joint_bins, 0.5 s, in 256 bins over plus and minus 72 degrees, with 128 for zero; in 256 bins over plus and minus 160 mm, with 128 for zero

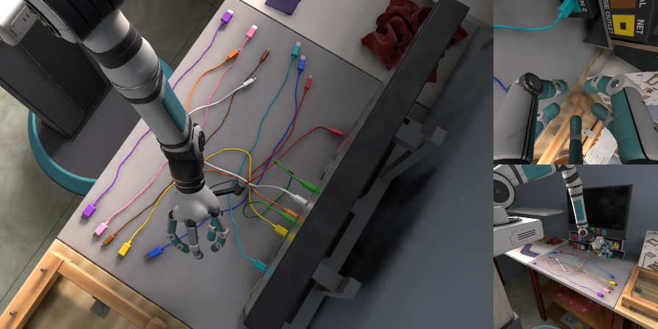R joints 11 61 106 50 -37 32, 626 -223 140, 46 -56 -69, -24 -83 51, 46, tips 0 -31 146, 29 -10 146, 18 25 147, -18 25 147, -29 -10 146. Torso joints 875. Base. Camera 748 -244 1274, -11 19 -98, 85 53 1

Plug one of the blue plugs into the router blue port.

124 132 114 189 125 100 73 128 128 128 128 128 128 128 128 128 128 128 128 128 128 128 128 128 128 128
